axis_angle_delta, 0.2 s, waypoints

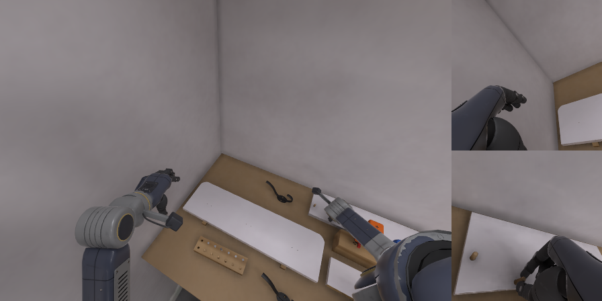R 390 -549 906, 0 0 -100, 34 -94 0, 0, tips 15 37 124, 16 56 125, 7 44 70, -10 41 63, -21 40 57. L 435 82 1215, 24 -9 -97, -91 33 -26, 96, tips 15 12 123, 21 -106 124, 4 -106 125, -13 -107 122, -28 -104 102. Base. Camera 112 -18 1708, 69 -14 -71, -20 -98 0

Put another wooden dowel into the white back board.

right position: 0.0 0.1 0.0; thumb: 0.0 -0.2 0.0; index: 0.0 0.1 0.0; middle: 0.0 0.0 0.0; ring: 0.1 0.0 -0.1; little: 0.0 0.0 -0.1
left position: 0.0 0.0 0.0
base: 0.0 0.0 0.0
